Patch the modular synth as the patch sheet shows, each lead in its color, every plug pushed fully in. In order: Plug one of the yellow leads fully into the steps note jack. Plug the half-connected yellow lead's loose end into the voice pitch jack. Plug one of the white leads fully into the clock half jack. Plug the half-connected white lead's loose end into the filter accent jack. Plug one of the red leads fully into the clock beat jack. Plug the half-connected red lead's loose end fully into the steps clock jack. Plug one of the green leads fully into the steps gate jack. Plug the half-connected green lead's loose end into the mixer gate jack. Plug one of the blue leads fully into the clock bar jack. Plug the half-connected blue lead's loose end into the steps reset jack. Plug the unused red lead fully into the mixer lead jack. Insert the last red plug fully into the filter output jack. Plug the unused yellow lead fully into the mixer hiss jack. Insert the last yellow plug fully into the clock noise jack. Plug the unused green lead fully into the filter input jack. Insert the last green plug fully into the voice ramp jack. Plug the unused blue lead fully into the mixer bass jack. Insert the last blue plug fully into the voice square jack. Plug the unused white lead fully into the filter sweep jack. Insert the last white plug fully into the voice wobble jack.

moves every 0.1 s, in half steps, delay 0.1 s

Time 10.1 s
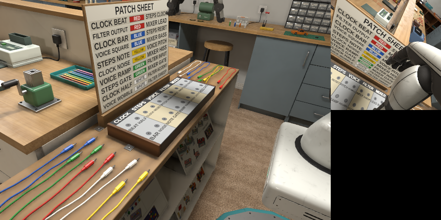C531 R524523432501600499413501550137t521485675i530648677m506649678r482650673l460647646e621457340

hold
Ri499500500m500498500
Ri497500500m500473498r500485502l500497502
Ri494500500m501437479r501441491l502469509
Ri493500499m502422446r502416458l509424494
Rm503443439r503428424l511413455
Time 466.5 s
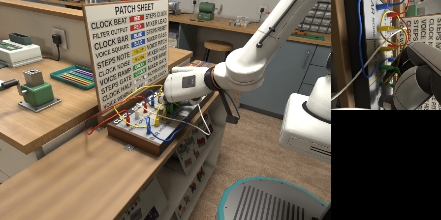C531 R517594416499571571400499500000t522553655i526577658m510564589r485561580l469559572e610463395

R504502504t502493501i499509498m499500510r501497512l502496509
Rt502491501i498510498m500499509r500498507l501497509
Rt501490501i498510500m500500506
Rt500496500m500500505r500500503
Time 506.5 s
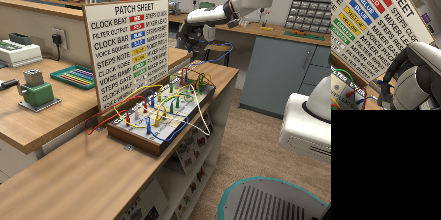C531 R529560462488592536413473541000t524554655i526578657m509564590r486561580l469559572e654456403

R483504419521474488500
R485502420521474491500
R486504419521476491500
R487504421521476491500
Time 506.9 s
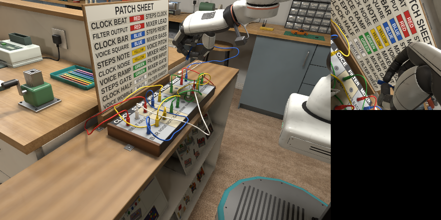C531 R525561445488586550405475519000t524554655i526578657m509564590r486561580l469559572e653456406

R489512433519478490500
R490526449516484488500
R492538469510490487500
R495546486504494487500
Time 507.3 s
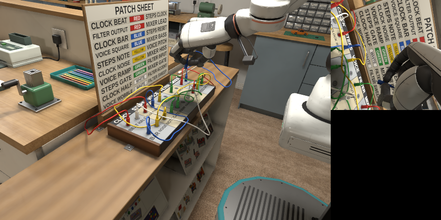C531 R522564432487578561402482502000t524554655i526578657m509564590r486561580l469559572e648456407

R499550496502496487500
R499550499500498489500i501492495m500500499
R499548501500500489500t501508497i501493496
R499550501500500489500t501507497
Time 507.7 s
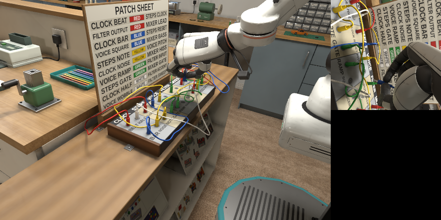C531 R522577431494578563400493500000t524554655i526578657m509564589r486561580l469559572e635456405

R500548500500500489500t501506498i501494497
R500544500500500492500t501507497i501493496
R500530500500500494500t501508496
R501512501t501505497i501495497r500501499
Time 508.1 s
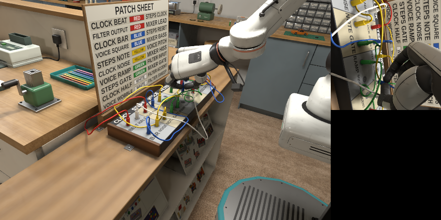C531 R522586431500578563400500500000t524554655i526578657m509564589r486561580l469559572e627457404

Rt501505498
Rm500500501r499500500
Ri501495498r500499501l500500501
hold
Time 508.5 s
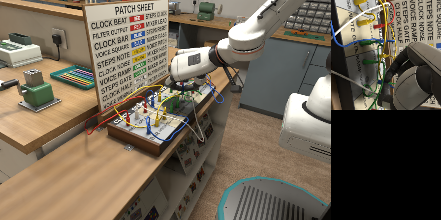C531 R522586431500578563400500500000t524553655i526578657m509564589r485561580l469559572e625457404

hold
hold
R503500503
hold
hold
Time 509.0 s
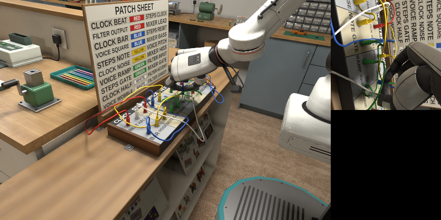C531 R522586431500578563400500500000t524553655i526578657m509564590r486560580l468559573e625457404

R501498501
R501500501
R503508506
R504518510
R504520507
R501516504
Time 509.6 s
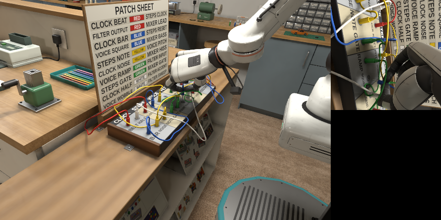C531 R522588432500578563400500500000t524553655i526578657m509564590r486560580l468559573e624458404

hold
Rt501506498i501494497l501500500
Rt501507497i501493496r500501499
R503502503t501508497l501500499
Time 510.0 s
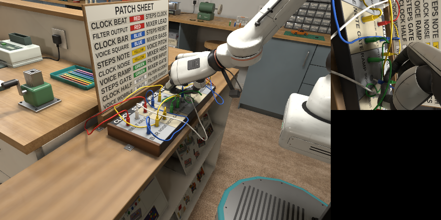C531 R522590432500578563400500500000t524554655i526578657m509564590r486560580l469559573e622458404

Rt502509496i502491495m500500499
R504500499t502510495
R504500496
hold
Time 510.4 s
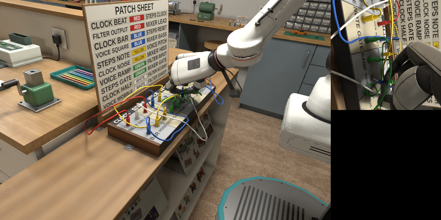C531 R522590432500578563400500500000t524554655i526578657m509564589r486561580l469559572e622458404

R503500497
R503502497
R501504496
R501504496
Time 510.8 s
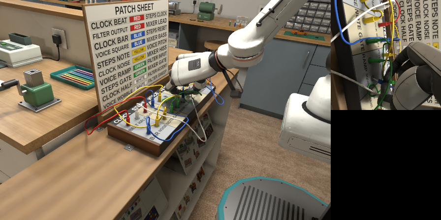C531 R523590431500578563400500500000t524554655i526578657m509564589r486561580l469559572e622458404

R501502496t501507497i501493496r499500499
R502500493503500500500t501506498i501494497
R502500490507500499500t501507497i501493496
R500500486510500499500t501508496i501492495
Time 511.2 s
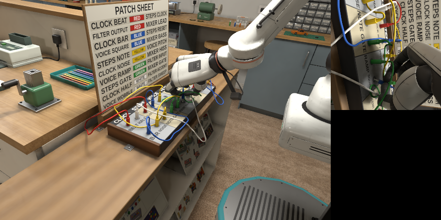C531 R523591430500577563400500500000t524554655i526578657m509564589r486561579l469559572e621458403

R500500483510500502500t502509496i502491495
R500502483510498502500t502510495i502490494
R502504484508498500500
R502502490506500500500
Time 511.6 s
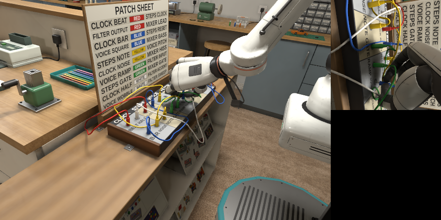C531 R522591427499572570400500499000t523554655i526578657m509564589r485561579l469559572e618460400

hold
hold
R501500501
hold
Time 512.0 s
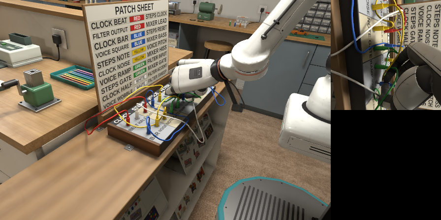C531 R523591426499570571400499500000t523554655i526578657m509564589r485561579l469559572e617460400

hold
hold
hold
R504502502t503512494i503488493m500500501
R507504502t504517491i504483490r500500501l500500501
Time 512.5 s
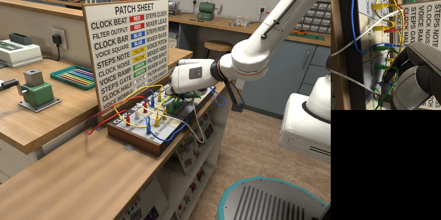C531 R523591426499571571400499500000t523554655i526578657m509564589r485561579l469559572e617460400

R506508500t504518490i504482489
R504510502
R503512503r500501499l501500500
R504512501
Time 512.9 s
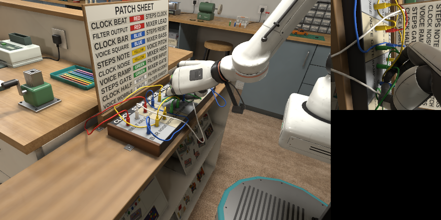C531 R523592426499571571400499499000t523554655i526578658m509564590r486561580l468559573e616460400

R504514502
R504516501500500497500
R504516504
R504516504
